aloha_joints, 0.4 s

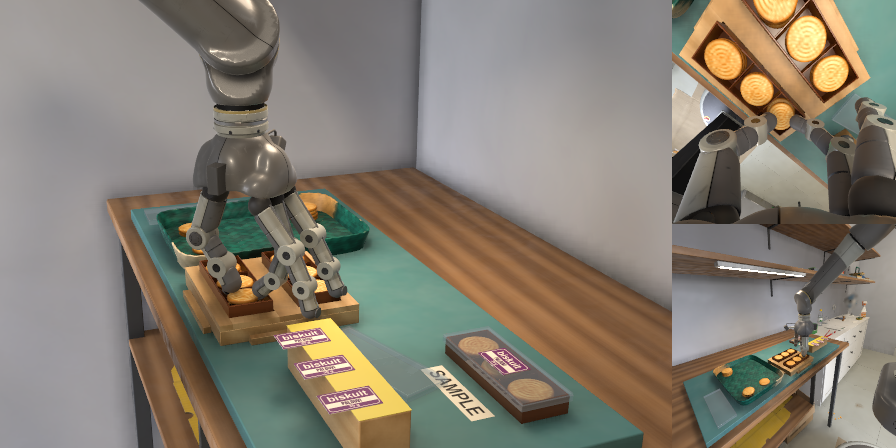R joints -8 13 -10 119 -12 56 29, 507 -6 79, 0 0 -100, 68 -74 0, 16, tips 0 -22 175, 30 101 174, 0 18 177, -30 95 176. Torso joints 682. Base. Camera 225 -897 467, 38 86 -33, 91 -40 0
[-0.140, 0.233, -0.170, 2.072, -0.208, 0.977, 0.508, 0.11, 0.000, -0.022, 0.175, 0.030, 0.101, 0.174, 0.000, 0.018, 0.177, -0.030, 0.095, 0.176, 0.682, 0.000, 0.000, 0.000]

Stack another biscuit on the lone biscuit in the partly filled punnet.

[-0.140, 0.233, -0.170, 2.072, -0.208, 0.977, 0.508, 0.32, 0.000, -0.039, 0.176, 0.030, 0.124, 0.159, 0.000, 0.036, 0.178, -0.030, 0.119, 0.161, 0.682, 0.000, 0.000, 0.000]
